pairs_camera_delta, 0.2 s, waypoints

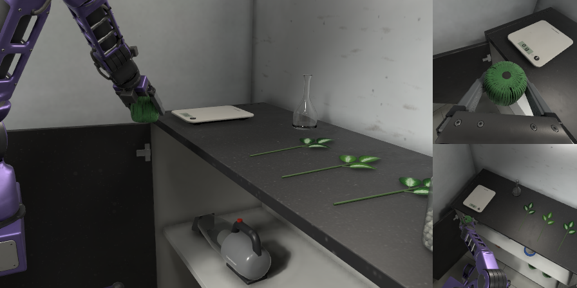R -190 -93 1155, 18 45 87, 97 6 -24, 71. Camera 712, 0 -96 -28

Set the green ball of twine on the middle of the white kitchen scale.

position x=+24 y=-41 z=+27 rotation rx=+1.7 ry=+1.5 rz=+0.5 grip=-10
